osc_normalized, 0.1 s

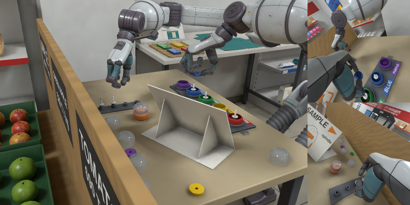R 920 -42 85, 7 7 -99, 76 64 10, 6, tips 24 40 133, 27 77 136, 9 54 93. L 637 25 111, 3 -2 -100, -88 48 -4, 16, tips 24 -33 133, 26 -82 136, 9 -56 78. Base. Camera 1214 885 477, -38 -82 -43, -91 42 1

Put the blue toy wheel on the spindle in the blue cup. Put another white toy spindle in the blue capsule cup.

[0.051, -0.004, -0.044, 0.000, 0.000, 0.000, 0.90, 0.000, 0.000, 0.000, 0.000, 0.000, 0.000, 0.000, 0.000, 0.000, -0.027, -0.074, -0.033, 0.005, 0.003, -0.008, 1.00, 0.000, 0.000, 0.000, 0.000, 0.000, 0.000, 0.000, 0.000, 0.000, 0.000, 0.000, 0.000]
